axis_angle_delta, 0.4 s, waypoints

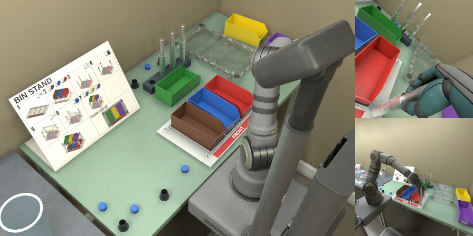R 274 -378 162, -1 1 -100, 96 -27 -1, 12, tips 11 24 104, 18 49 105, 3 48 105. Base. Camera -201 671 1146, 44 -51 -74, -75 -66 1

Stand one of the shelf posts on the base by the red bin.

position: -0.1 -0.1 0.0; rotation: -0.01 0.01 -1.00 47.8; gripper: 0.0; thumb: 0.3 1.3 -0.4; index: -0.1 -0.8 -0.3; middle: 0.0 -0.5 -0.2
base: 0.0 0.0 0.0
